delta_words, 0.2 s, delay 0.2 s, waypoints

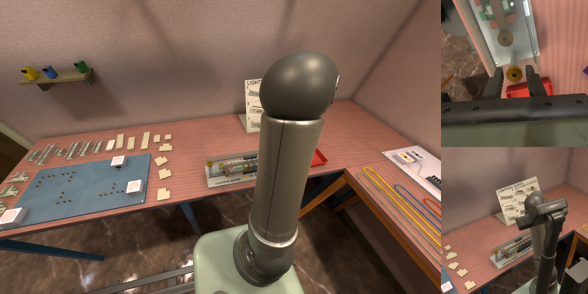R 311 516 438, 0 100 0, -1 0 100, 35. Base. Head -12 49. Camera 632, 0 75 66, 100 0 0

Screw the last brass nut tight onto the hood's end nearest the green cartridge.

R right 0 ccw 50 B500500500 E500500
